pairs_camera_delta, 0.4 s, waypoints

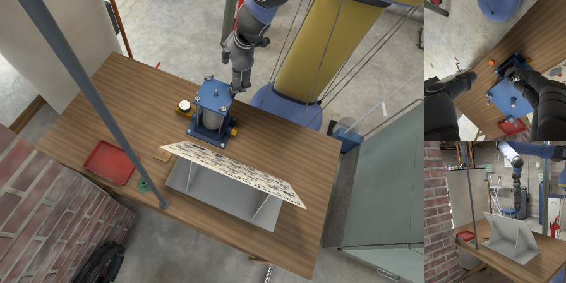R 60 -224 810, -13 20 97, 29 94 -15, 80, tips 0 -50 176, 15 52 178, -15 52 178. Base. Camera 900, 6 -41 -91

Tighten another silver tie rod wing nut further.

position x=+11 y=-4 z=+10 rotation rx=+1.3 ry=+7.4 rz=+15.7 grip=-16 thumb thumb_x=+0 thumb_y=+0 thumb_z=+0 index index_x=+0 index_y=-2 index_z=+0 middle middle_x=+0 middle_y=-15 middle_z=+0 | base forward=+0 left=+0 turn_left=+0.0
